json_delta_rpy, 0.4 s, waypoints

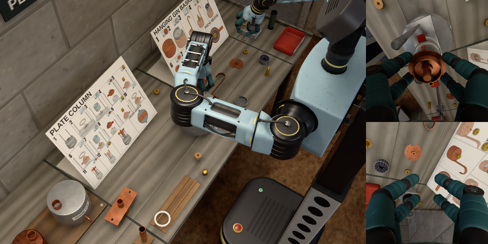R 470 -351 241, 32 -9 -94, 87 41 26, 22, tips 19 -19 131, 19 19 131, -19 19 131, -19 -19 131. L 468 6 224, 0 0 -100, 93 -36 0, 42, tips 19 29 130, 19 -29 131, -19 -29 131, -19 29 131. Base. Camera -19 843 1358, 32 -48 -82, -83 -56 0

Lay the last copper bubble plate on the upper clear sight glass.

{"right": {"position": {"x": 0.1, "y": 0.2, "z": 0.1}, "grip": 0.20, "thumb": {"thumb_x": 0.0, "thumb_y": -0.1, "thumb_z": 0.0}, "index": {"index_x": 0.0, "index_y": 0.5, "index_z": 0.2}, "middle": {"middle_x": 0.0, "middle_y": 0.0, "middle_z": 0.2}, "ring": {"ring_x": 0.0, "ring_y": 0.0, "ring_z": 0.2}}, "left": {"position": {"x": 0.0, "y": 0.5, "z": -0.6}, "grip": 0.47, "thumb": {"thumb_x": 0.1, "thumb_y": 4.2, "thumb_z": 0.0}, "index": {"index_x": 0.0, "index_y": -5.5, "index_z": 0.0}, "middle": {"middle_x": 0.0, "middle_y": -6.2, "middle_z": 0.0}, "ring": {"ring_x": 0.0, "ring_y": 5.5, "ring_z": 0.0}}, "base": {"forward": 0.1, "left": 0.0, "turn_left": 0.0}}
